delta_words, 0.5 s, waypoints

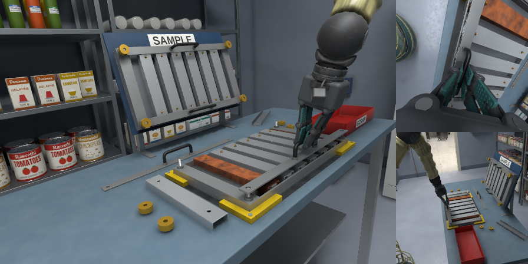R 245 205 563, -17 97 20, -63 -26 74, 9. Base. Camera 295, -2 29 96, 100 8 0

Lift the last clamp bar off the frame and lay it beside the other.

R left 44 up 38 away 16 tipaway 0 close 9 B500500500
